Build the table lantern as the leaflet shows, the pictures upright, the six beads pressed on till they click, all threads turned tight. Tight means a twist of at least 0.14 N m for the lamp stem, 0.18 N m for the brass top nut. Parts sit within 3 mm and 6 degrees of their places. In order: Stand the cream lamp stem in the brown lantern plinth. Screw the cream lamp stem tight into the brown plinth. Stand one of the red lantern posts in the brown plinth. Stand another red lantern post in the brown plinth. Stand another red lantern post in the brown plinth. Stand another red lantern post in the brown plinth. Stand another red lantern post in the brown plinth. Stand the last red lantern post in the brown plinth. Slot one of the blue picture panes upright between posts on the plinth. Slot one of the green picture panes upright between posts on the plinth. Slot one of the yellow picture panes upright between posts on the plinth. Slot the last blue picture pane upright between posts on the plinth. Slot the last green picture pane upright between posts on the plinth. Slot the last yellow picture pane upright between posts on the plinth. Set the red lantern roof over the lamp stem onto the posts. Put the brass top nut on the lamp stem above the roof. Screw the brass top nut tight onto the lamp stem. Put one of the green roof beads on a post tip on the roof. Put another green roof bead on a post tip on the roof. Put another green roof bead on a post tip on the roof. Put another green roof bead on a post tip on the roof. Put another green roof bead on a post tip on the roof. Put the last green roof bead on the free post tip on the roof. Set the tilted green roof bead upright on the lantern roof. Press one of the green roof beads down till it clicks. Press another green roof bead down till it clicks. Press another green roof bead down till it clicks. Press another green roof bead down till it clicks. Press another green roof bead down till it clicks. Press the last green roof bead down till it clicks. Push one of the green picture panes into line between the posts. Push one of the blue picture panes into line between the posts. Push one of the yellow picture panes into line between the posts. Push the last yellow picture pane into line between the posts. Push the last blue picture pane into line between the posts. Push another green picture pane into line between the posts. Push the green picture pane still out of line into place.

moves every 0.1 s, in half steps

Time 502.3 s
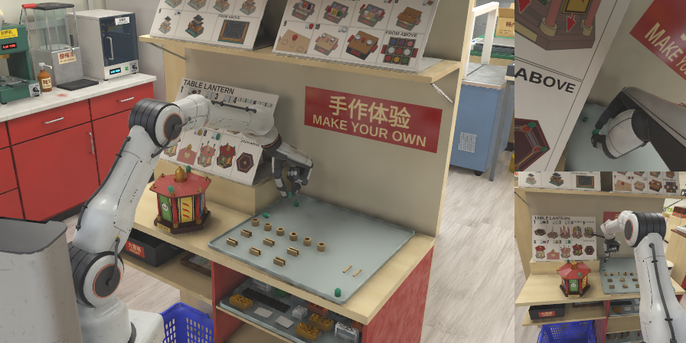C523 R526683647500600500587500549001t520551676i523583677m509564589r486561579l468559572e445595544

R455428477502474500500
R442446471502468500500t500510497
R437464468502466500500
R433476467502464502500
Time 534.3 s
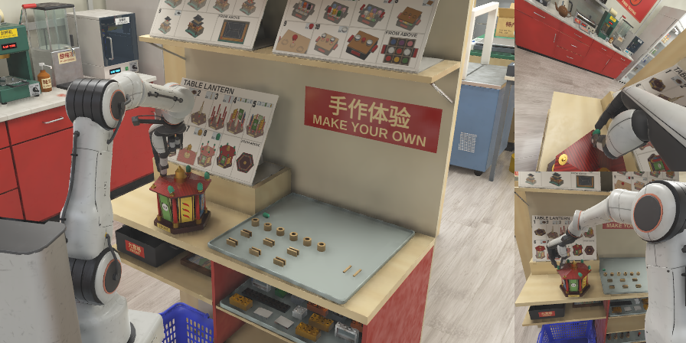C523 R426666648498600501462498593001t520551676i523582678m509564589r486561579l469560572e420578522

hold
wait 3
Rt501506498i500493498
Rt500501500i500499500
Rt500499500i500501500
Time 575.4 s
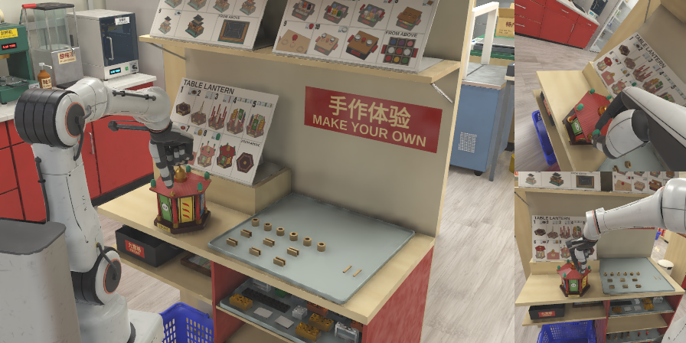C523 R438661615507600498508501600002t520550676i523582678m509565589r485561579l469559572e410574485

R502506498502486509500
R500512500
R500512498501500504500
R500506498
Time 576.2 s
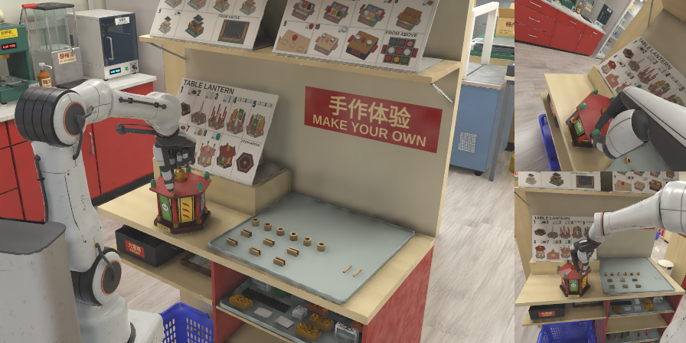C523 R438663615503600500502500600002t520550676i523582678m509565589r485561579l469559572e410574487

Rt500511497
hold
hold
R500502498
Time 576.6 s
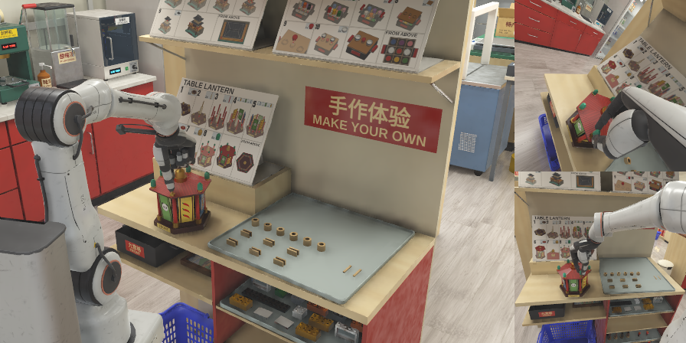C523 R438663615503600500502500600002t518550676i523582678m509565589r485561579l469559572e410574487

R502504498
R502506498
R502508498
R500510498
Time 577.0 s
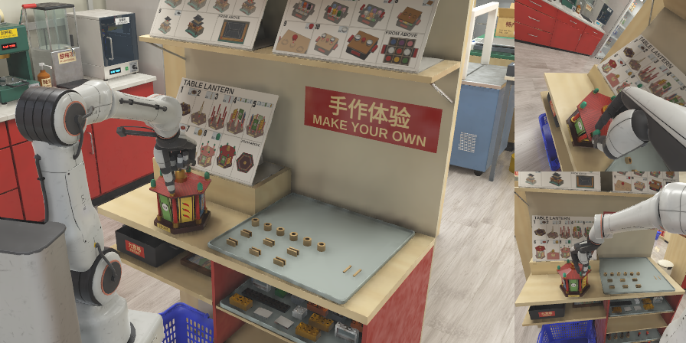C523 R439665614503600499502500600002t518550676i523582678m509565589r485561579l469559572e410574487

R500510498
R500508498t503511497
R500508498
R500506498
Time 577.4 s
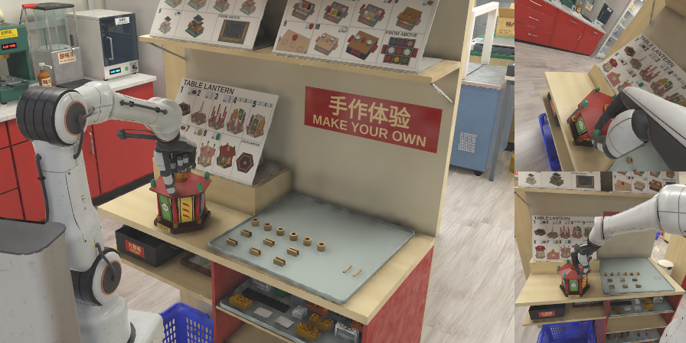C523 R439667614503600500502500600002t518550676i523581678m509565589r485561579l469559572e410574488

R500506498
hold
R500498498
hold
hold
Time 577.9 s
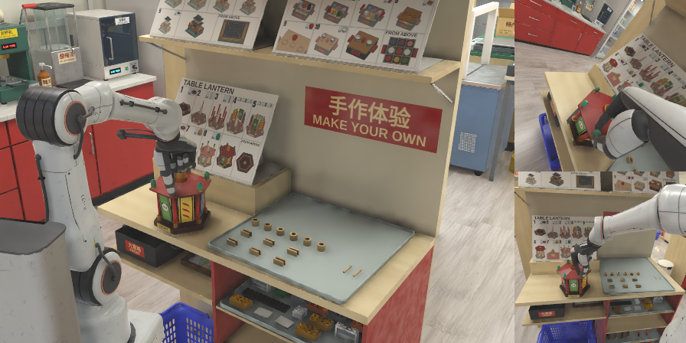C523 R439666614503600500502500600002t518550676i523581678m509565589r485561579l469559572e410574488

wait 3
Rt502507498i501494498
Rt500501500i500499500
Rt500499500i500501500
Rt500498500i500501500
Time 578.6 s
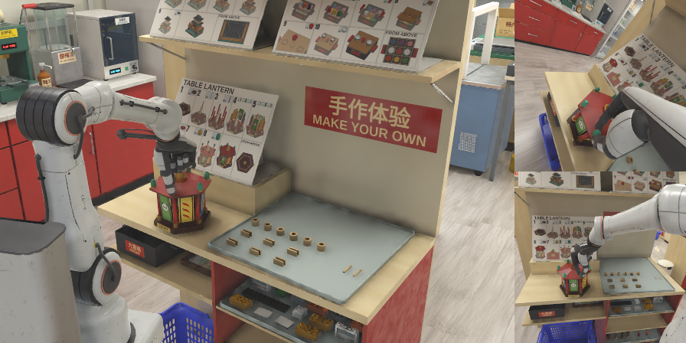C523 R439666614503600499502500600004t518549676i523583678m509565589r485561579l469559572e410574488

Rt500498500i500502500
Rt500498500
Rt500497500i499503500
Rt501497500i499503500m500500503r500499502l500499502
Rt502498500i499503500m500498509r501495505l501496504
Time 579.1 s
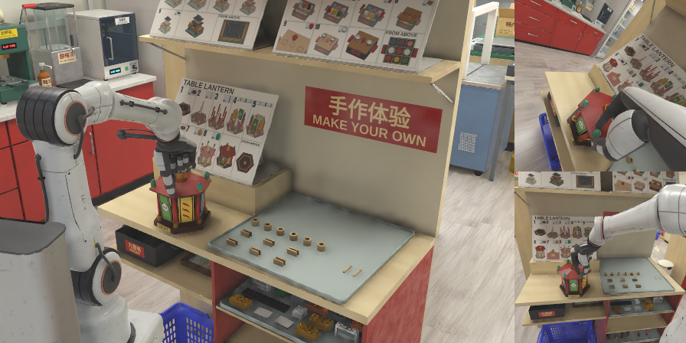C523 R439666614503600499502500600009t518545676i522586678m509564590r485561580l469559573e410574488

Rt503499500m500499506r500497508l501497507
Ri500501500m499499509r500499505l501499504
Rm499499507r500500503l501500503
Rm500499507r500500503l501500502
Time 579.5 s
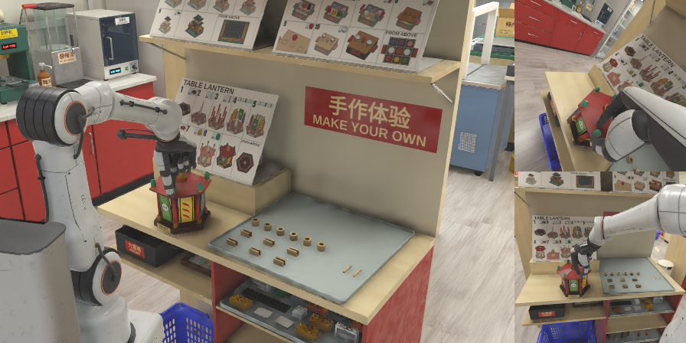C523 R439666614503600499502500600010t521544676i522589678m509562601r486557587l469556579e410574488

Rm500500503l501500502
Rm500500502r500500503l500500502
R500492498r500500503l500500503
R500472498m500500501r500500503
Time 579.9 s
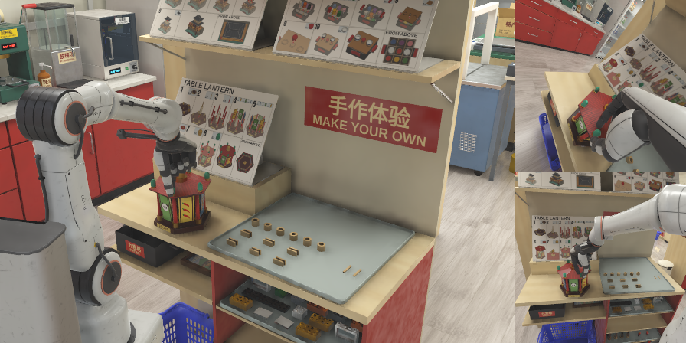C523 R439666614503600499502501600010t521544676i522589678m509562605r486557591l469555582e410574487

R498450498r500500503l501500503
R492434490
R485436481
R481458472
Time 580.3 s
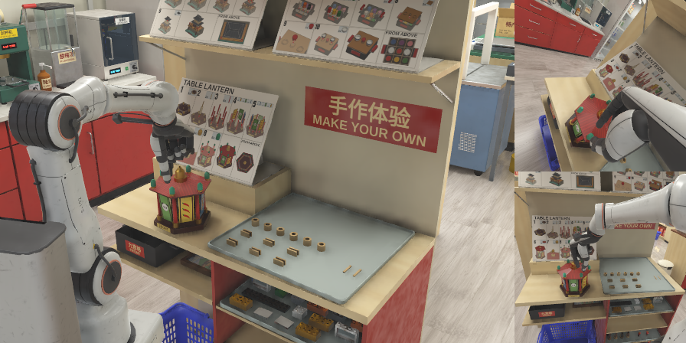C523 R437653612503600500502500600010t521544676i522589678m509562605r486557594l470555585e408574482

R482486474
R489498484
R497498493
hold
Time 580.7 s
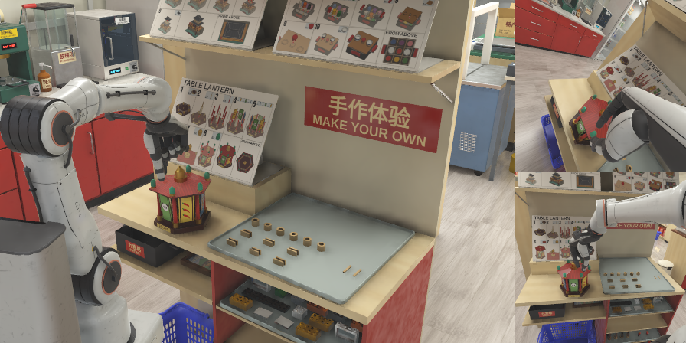C523 R434652608503600500502500600010t521544676i522589678m509562605r486557594l470555585e407575477

R500500500
R500500500
hold
Rt503501501i499504500m500500501
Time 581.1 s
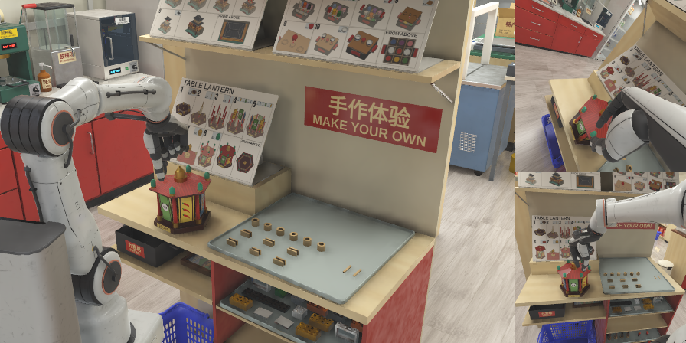C523 R434652608503600500502500600010t521544676i522589678m509562605r486557594l470555585e407575478

Rt531510499i499526502m499501517r500499505
Rt561538483i503569492m497530558r499504535l500498512
Rt564563460i508590473m493600566r493553572l492521551
Rt534575443i510573465m496643520r489628550l478579557
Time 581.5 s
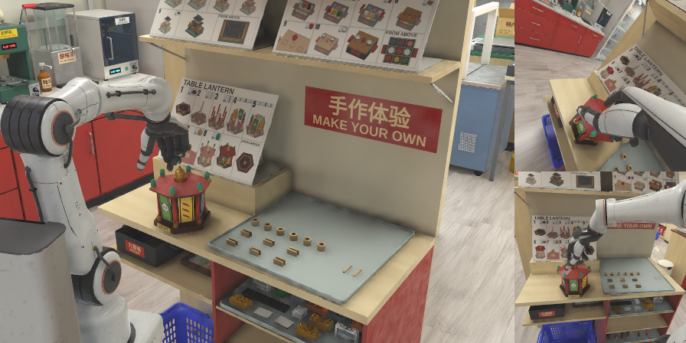C523 R434652608503600499502500600038t594595648i527675662m504633680r481589661l467565626e407575478

Rt497564447i513542470m501609481r492631505l471614517
Rt489536468i509517484l479585484
Rt490514488i504503497m502508492l496530483
Rt500493506i493476521m500478514r500496502l501503497
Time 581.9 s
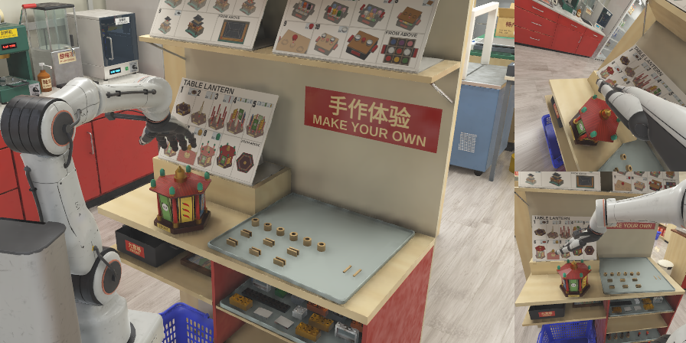C523 R434651608503600500502500600038t586644606i537699642m506708654r476697647l442666629e407575478

Rt493474518i486432540m499415525r502455522l504479514
Rt479455518i490392533m501368484r507387506l513428516
Rt460443505i497401511m503390436r509376448l523396477
Rt458449491i500444497m506450435r507423426l520422444
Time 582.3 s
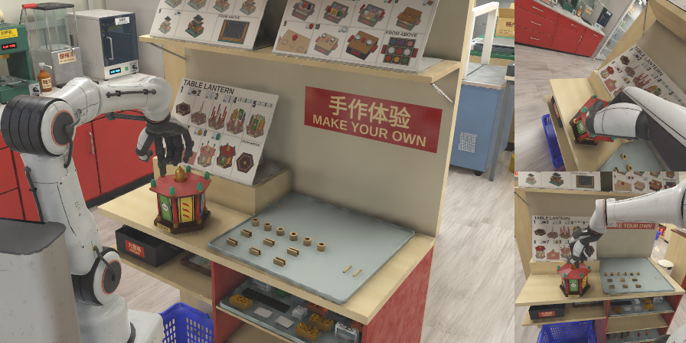C523 R434652608503600499502501600000t553588624i524581680m508564623r484562625l459565625e407575478

Rt470466489i499482497r503480454l515472446
Rt487487494i500495499m500499492r501498489
Rt495496497i500498499m500500497r500500494l501500493
R502498500500498500500t498497499i501495499r500501494
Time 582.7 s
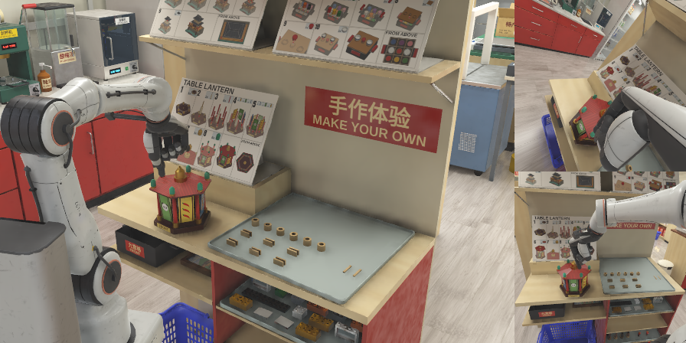C523 R434651608503600500502500600000t532565615i524571678m509562606r486556596l468555585e407575478

R502494500504496503500t498497499i500496499
R506494501505490505500
R510500502511482508500
R513506507514476511500
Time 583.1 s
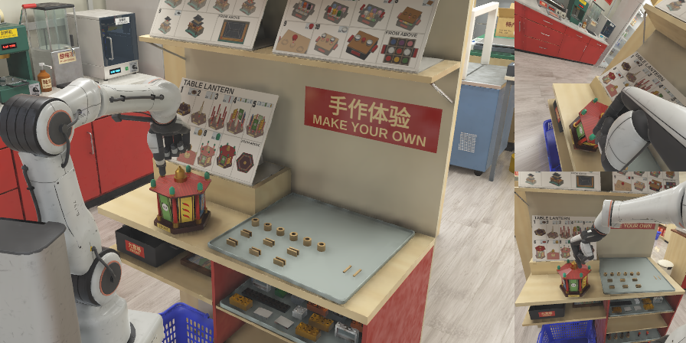C523 R435651609499600505491494599000t530562614i524568677m509562606r486557594l469555585e406575479

R515510509518474514500
R517510509518472514500
R519510510520470514500
R519510510520470514500
